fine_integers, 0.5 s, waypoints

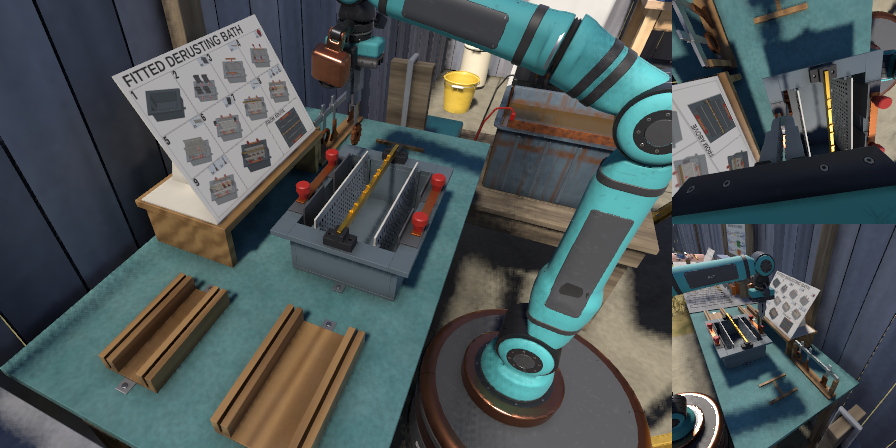R 574 8 271, 0 -1 -100, -99 -12 0, 5. Base. Camera 164 759 639, 39 -65 -65, -86 -52 0
57358,813,27133,23442,-20842,58,548,0,0,0

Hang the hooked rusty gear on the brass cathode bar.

45713,18976,29204,23483,-20872,-24,0,2,0,0
